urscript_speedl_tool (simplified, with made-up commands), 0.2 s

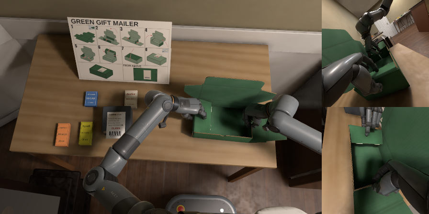R 356 1157 345, 9 94 -33, -65 31 69, 0, tips 14 41 123, 24 51 123, 6 45 64, -13 41 53. L 133 1140 378, 36 93 -4, -93 36 -8, 21, tips 17 -20 123, 26 -72 125, 6 -44 75, -13 -40 67. Base. Camera 1213, -1 94 35, 100 2 0

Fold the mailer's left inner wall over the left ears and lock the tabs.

right: speedl(in_tool([0.000, 0.000, 0.000, 0.00, 0.00, 0.00]), a=5)
right: rq_move(255)
right: set_thumb([0.000, 0.000, 0.000])
right: set_index([0.000, 0.000, 0.000])
right: set_middle([0.000, 0.000, 0.000])
right: set_ring([0.000, 0.000, 0.000])
left: speedl(in_tool([0.000, -0.002, 0.021, -0.65, -0.12, -0.13]), a=5)
left: rq_move(198)
left: set_thumb([0.000, 0.000, 0.000])
left: set_index([0.000, 0.000, 0.000])
left: set_middle([0.000, 0.000, 0.000])
left: set_ring([0.000, 0.000, 0.000])
set_base([0.000, 0.000, 0.00])
